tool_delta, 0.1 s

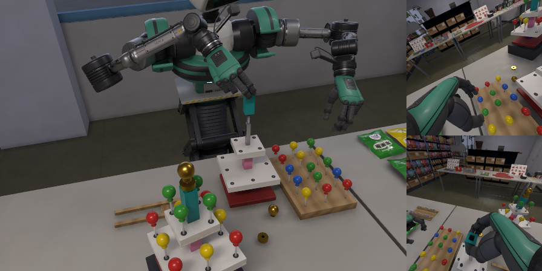R 99 392 787, 53 84 9, 16 1 -99, 20, tips 16 28 124, 24 63 125, 7 63 126, -10 43 56, -22 42 51. L 359 532 830, -26 96 -5, -20 0 98, 46, tips 15 -16 124, 23 -77 126, 7 -78 125, -10 -40 66, -21 -39 59. Base. Camera 754, -3 56 83, 100 6 0

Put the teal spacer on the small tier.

R491500513500500500485t502522493i498489497m499488495r500500500l500500500 L501500500500500500501t500500500i500500500m500500500r500500500l500500499 B500500500
